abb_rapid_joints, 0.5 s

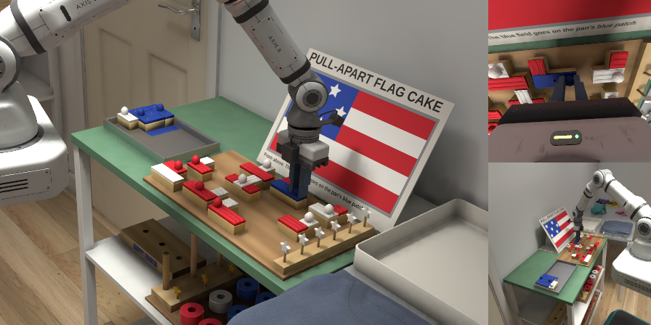R joints 18 55 88 0 37 -31, 634 -181 51, 0 0 -100, 22 -97 0, 17. Torso joints 583. Base. Camera -118 -1354 803, 42 79 -45, 89 -44 5
MoveAbsJ [17.5,55.5,87.8,0.1,36.8,-30.5], vmax, fine, tool0;
g_MoveTo 16.5;
Set_torso [582.8];
Set_base [0.0,0.0,0.0];

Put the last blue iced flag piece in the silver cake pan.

MoveAbsJ [17.2,49.9,89.7,0.1,40.4,-29.2], vmax, fine, tool0;
g_MoveTo 0.0;
Set_base [0.1,0.0,0.0];
